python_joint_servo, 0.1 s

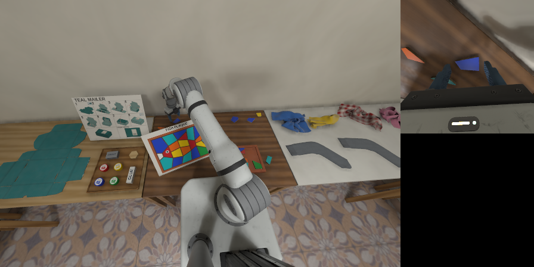R joints -25 68 64 0 48 -17, 683 287 48, 0 0 -100, 66 -75 0, 67. Torso joints 601. Base. Camera -5 145 820, 56 -4 -83, -8 -100 0
arm.servo_j([-0.431, 1.179, 1.117, 0.001, 0.845, -0.296])
arm.gripper.move(0.067)
torso.move(0.601)
base.move(0.000, 0.000, 0.000)

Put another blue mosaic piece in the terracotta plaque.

arm.servo_j([-0.432, 1.203, 1.102, 0.001, 0.837, -0.295])
